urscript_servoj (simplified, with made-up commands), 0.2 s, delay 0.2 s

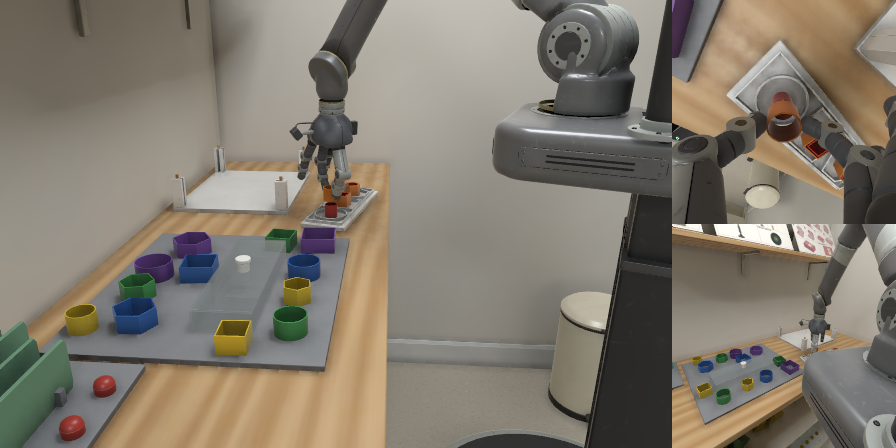R joints 21 44 9 105 -24 35 26, 591 -135 92, 4 -3 -100, 80 -60 5, 34, tips 0 -30 176, 30 108 169, 0 28 178, -30 109 169. Torso joints 842. Camera -11 1010 472, 43 -83 -35, -89 -46 -1
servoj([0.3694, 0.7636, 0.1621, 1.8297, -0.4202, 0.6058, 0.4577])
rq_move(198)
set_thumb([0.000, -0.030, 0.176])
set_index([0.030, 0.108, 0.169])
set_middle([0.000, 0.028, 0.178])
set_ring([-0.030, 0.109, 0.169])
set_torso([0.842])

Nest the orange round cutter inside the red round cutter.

servoj([0.3593, 0.7950, 0.1523, 1.8219, -0.4185, 0.5773, 0.4739])
rq_move(223)
set_thumb([0.000, -0.026, 0.175])
set_middle([0.000, 0.022, 0.176])
